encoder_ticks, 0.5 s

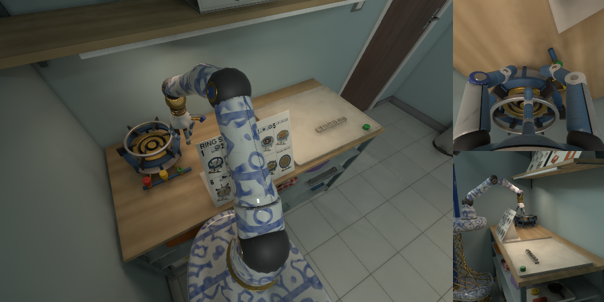R joints 14 47 26 80 -22 58 -104, 606 16 956, -1 0 -100, -50 86 0, 45, tips 0 -30 146, 26 15 146, -26 15 147. Torso joints 583. Base. Camera 7 117 1601, 55 -28 -79, -46 -89 0
2212,2581,2343,2961,1798,2713,864,45,0,-30,146,26,15,146,-26,15,147,583,0,0,2048

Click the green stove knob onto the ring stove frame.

2230,2596,2331,3003,1785,2658,858,45,0,-30,146,27,15,146,-26,15,147,583,0,0,2048
